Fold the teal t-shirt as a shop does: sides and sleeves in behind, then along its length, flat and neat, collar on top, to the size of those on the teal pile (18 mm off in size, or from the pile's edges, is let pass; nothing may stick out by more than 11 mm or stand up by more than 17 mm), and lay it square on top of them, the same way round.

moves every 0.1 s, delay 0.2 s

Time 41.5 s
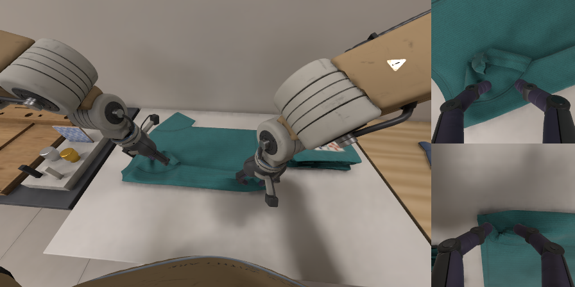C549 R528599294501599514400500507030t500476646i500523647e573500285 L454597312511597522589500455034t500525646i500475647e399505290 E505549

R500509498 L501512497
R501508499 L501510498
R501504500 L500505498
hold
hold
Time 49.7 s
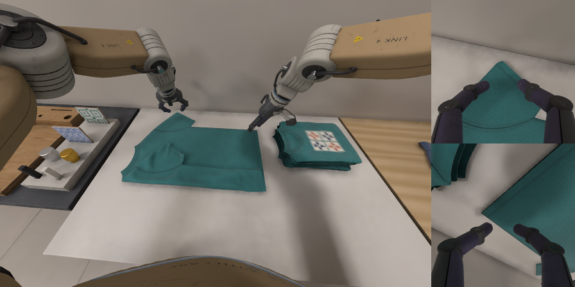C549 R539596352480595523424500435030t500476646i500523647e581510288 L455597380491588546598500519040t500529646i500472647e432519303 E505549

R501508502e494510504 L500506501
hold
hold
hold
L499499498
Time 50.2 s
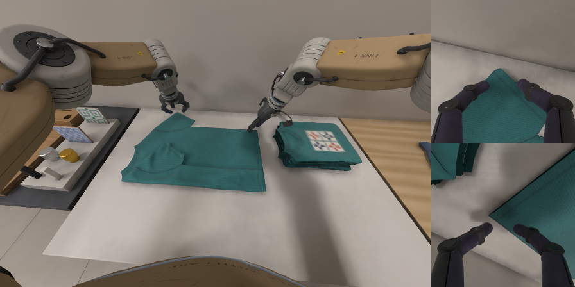C549 R540602356479595524424500435030t500476646i500523647e580517291 L455602383491588547598500519040t500529646i500472647e435524304 E505549

L498499497
L498499497
hold
L499499497
hold
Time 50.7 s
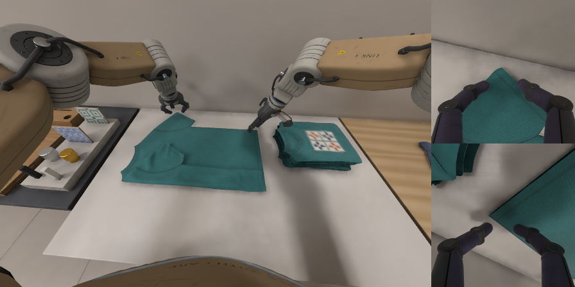C549 R540602356479595524424500435030t500476646i500523647e580517291 L454602383491588547598500519040t500529646i500472647e435524304 E505549

R500499498
R500500498 L500499498
R500501497499500500500 L500501498
R500503497499499501500 L499503497500500501500
R499504497 L499505496
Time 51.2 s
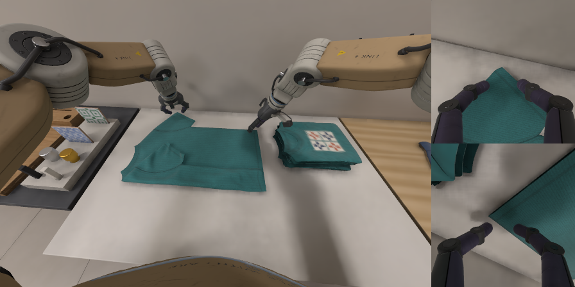C549 R540602356479595524424500435030t500476646i500523647e580517291 L454602383491588547598500519040t500529646i500472647e434524304 E505549

R499505497499500501500 L499505496500499501500
R500506497499500501500 L499505497500499501500
R500506497499499501500 L499505498
R500504498499499501500 L499505498500500501500
R500502498 L499503498
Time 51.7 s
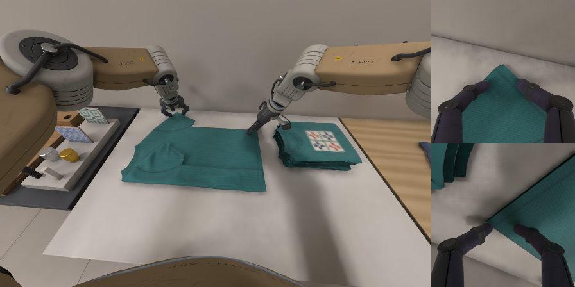C549 R540606355477595522425497434030t500476646i500523647e580519292 L454605382489588547598502520040t500529646i500472647e435525305 E505549

R500501498500500501500
Rt500499500
hold
Rt500499500
Rt500505500i500494500 Lt500495500i500506500
R498500497 L499500497
R497500496i500494500 L499500496t500495500
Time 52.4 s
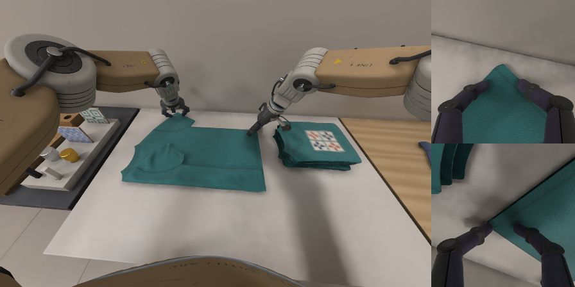C549 R540607355476595521425496434030t500477646i500523647e581521292 L454606383489587547598502520040t500529646i500472647e436527305 E505549

R496500495t500505500i500494499 Lt500495500i500506500
R497500495t500504500i500494499 L498500496t500495500i500506500
R497500496t500504500i500495500 Lt500495500i500506500
R496500496t500504500i500495500 L499500496t500495500i500506500
R496500495t500504500i500496500 Lt500495500i500506500
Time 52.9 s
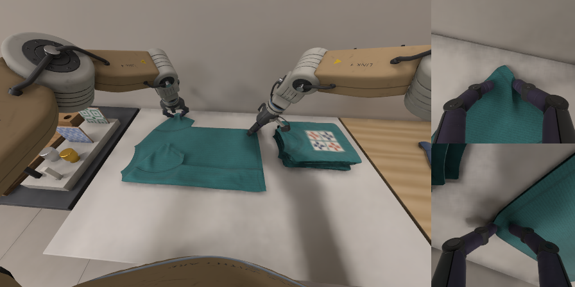C549 R539607354476595521425496434014t500484646i500515646e581520292 L454606382489587547598502520025t500522646i500480647e435526305 E505549

R497500495t500504500i500495500 L499500496t500495500i500506500
R498500496t500504500i500495500 Lt500495500i500506499
R498500497t500504500 L499500496t500495500i500506499
Rt500504500i500495500 Lt500495500i500506500
Rt500504500i500495500 L499500497t500495500i500505500
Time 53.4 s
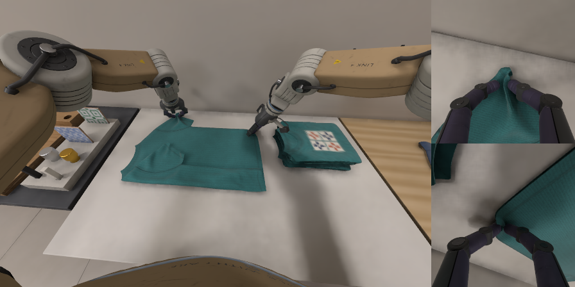C549 R537607353476595521425496434002t500490646i500508647e581520292 L454606381488587547598502520010t500515646i500488647e434526305 E505549

Rt500504500i500494500 Lt500495500i500505500
Rt500503500i500494499 Lt500495500i500506499
Rt500510495i500484492 Lt500494500i500507499
Rt500519489i500471482 Lt500498499i500504498
Rt500527483i500462471 Lt500488494i500518491
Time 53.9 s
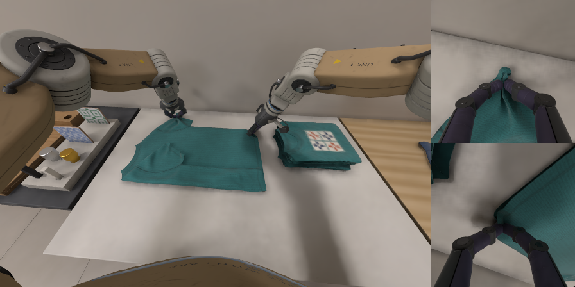C549 R537606353476595521425496434000t500493646i500504648e581520292 L454606381488587547598502520000t500509647i500492648e434525305 E505549

Rt500526484i500462472 Lt500478488i500532481
Lt500471482i500541471
Lt500471483
Li500540472
hold
R500499499 L500499498
R500497498500498499500 L500494497
R500495498501496499500 L499489496500501499500
R500492497501495499500 L499484495500502499500
R500491496501495499500 L499482494500502499500
R500491496501495499500 L499483492
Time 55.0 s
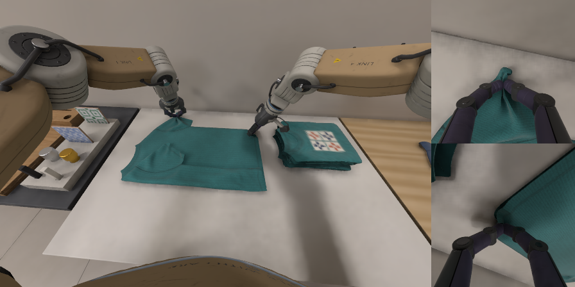C549 R537606353476595521427496431000t500494645i500504647e581519291 L454604380489588547598502519000t500509647i500494647e433524304 E505549

R500492497502495499500 L499484492500501499500
R500493497501496499500 L500487492500501499500
R500494498501497499500 L499490494500501499500
hold
Rt500519490i500472482 L500498498
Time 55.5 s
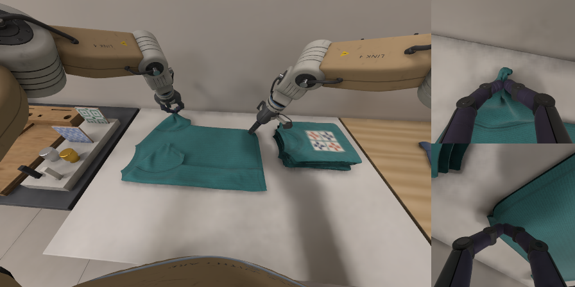C549 R537602352476595520434499425000t500494645i500504647e582516291 L454596377492588548599500517000t500509647i500494647e428517303 E505549

hold
R500499498t500517490i500474483
Rt500512493i500481488
Rt500508495i500487492
Rt500503498i500493496
Rt500500499i500497498
Ri500497498
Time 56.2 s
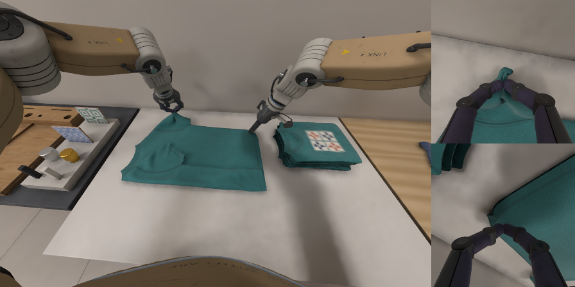C549 R537602352476595521435500424000t500493645i500505647e582516290 L454595377492588547599500516000t500509647i500494647e427516303 E505549

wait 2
R501498499499502500500
R501498500499504501500t500496500i500503500
R501497501499505501500t500485501i500516501
R502497501499506501500t500477501i500524501
R502499501499507502500i500522501
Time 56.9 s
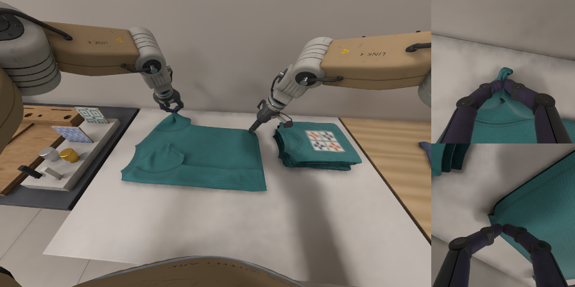C549 R537601352476595521432499427000t500490645i500507646e581516290 L454595377492588547599500516000t500509647i500494647e427516303 E505549

R502500501499508502500i500513500
R502500501499508502500t500497500
R501501501499507501500
R501502500499506501500t500501500i500500499
R500502498499504501500 L500498499
